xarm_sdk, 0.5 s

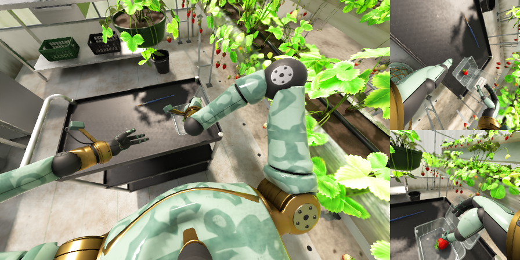R 456 -78 1011, 54 30 -79, 62 -77 13, 46, tips 12 10 105, 18 69 106, 4 68 105. L 364 91 1048, 24 -97 4, -35 -5 94, 25, tips 47 -87 62, 22 -121 81, 4 -129 86. Camera 120 -16 1431, 47 -13 -87, -27 -96 0
right.set_servo_cartesian([456.2, -77.5, 1011.3, 170.8, -36.9, 44.4])
right.set_gripper_position(484)
right.move_thumb(12.3, 10.1, 104.7)
right.move_index(18.0, 68.7, 105.6)
right.move_middle(3.8, 68.4, 105.0)
left.set_servo_cartesian([364.4, 90.8, 1047.8, 87.5, -20.3, 15.0])
left.set_gripper_position(266)
left.move_thumb(46.6, -87.1, 62.3)
left.move_index(22.1, -121.3, 80.8)
left.move_middle(3.6, -128.6, 85.7)

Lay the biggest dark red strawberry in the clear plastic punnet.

finish()
